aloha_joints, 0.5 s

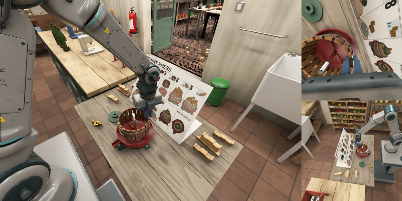R joints -20 24 -17 120 11 38 -77, 483 39 120, 0 0 -100, 95 -31 0, 8. Torso joints 552. Base. Camera 222 -280 582, 49 56 -67, 76 -65 0
[-0.345, 0.411, -0.300, 2.091, 0.192, 0.667, -1.340, 0.08, 0.552, 0.000, 0.000, 0.000]

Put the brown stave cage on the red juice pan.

[-0.331, 0.435, -0.286, 2.098, 0.201, 0.638, -1.362, 0.00, 0.552, 0.000, 0.000, 0.000]
